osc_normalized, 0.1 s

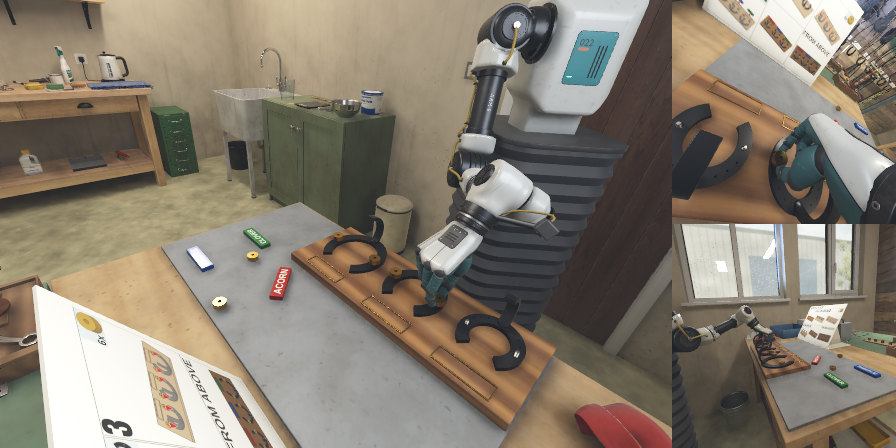R 481 -351 52, 0 0 -100, 56 -83 0, 8, tips 8 30 124, 15 61 125, 6 45 63, -10 41 57, -22 41 51. Base. Camera 928 -525 447, -87 -3 -50, -7 100 5

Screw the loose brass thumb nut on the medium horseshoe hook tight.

[-0.001, -0.001, 0.004, 0.001, 0.000, -0.044, 1.00, 0.007, 0.001, -0.001, 0.000, 0.000, 0.000, 0.000, 0.000, 0.000, 0.000, 0.000, 0.000, 0.000, 0.000, 0.000, 0.000, 0.000, -0.001]
